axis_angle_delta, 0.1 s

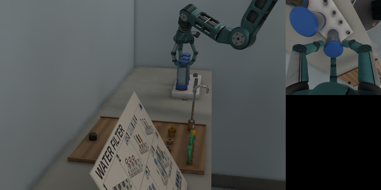R 498 -139 168, -1 1 -100, -53 85 1, 57, tips 0 -37 152, 31 18 152, -32 19 152. Base. Camera -17 1489 554, 38 -87 -31, -91 -41 1

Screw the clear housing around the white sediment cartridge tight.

position: -0.1 0.0 0.0; rotation: -0.01 -0.02 1.00 18.5; gripper: 5.3; thumb: 0.0 0.3 0.0; index: -0.2 -0.1 0.0; middle: 0.3 -0.2 0.0
base: 0.0 0.0 0.0
